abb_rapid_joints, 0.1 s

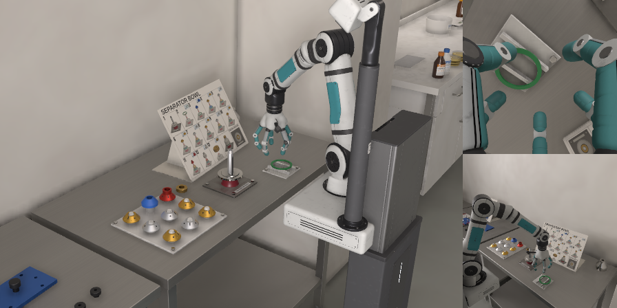R joints 25 13 118 0 49 -12, 463 -189 978, -1 0 -100, 97 -22 -1, 86, tips 0 -51 146, 48 -16 147, 30 41 146, -30 41 147, -48 -16 146. Torso joints 661. Base. Camera -699 1648 2007, 54 -72 -44, -80 -60 1
MoveAbsJ [25.0,12.6,118.3,-0.5,49.5,-11.8], vmax, fine, tool0;
g_MoveTo 85.7;
Set_thumb [0.0,-51.2,146.3];
Set_index [48.1,-15.8,146.6];
Set_middle [30.0,40.9,146.4];
Set_ring [-29.8,41.1,146.5];
Set_little [-48.0,-15.9,146.3];
Set_torso [661.4];
Set_base [0.0,0.0,0.0];

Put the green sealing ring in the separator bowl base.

MoveAbsJ [28.0,14.6,118.3,0.0,47.2,-12.3], vmax, fine, tool0;
g_MoveTo 99.7;
Set_thumb [0.0,-57.7,146.3];
Set_index [54.8,-17.8,146.6];
Set_middle [33.7,46.8,146.4];
Set_ring [-33.6,46.7,146.5];
Set_little [-54.9,-18.0,146.3];
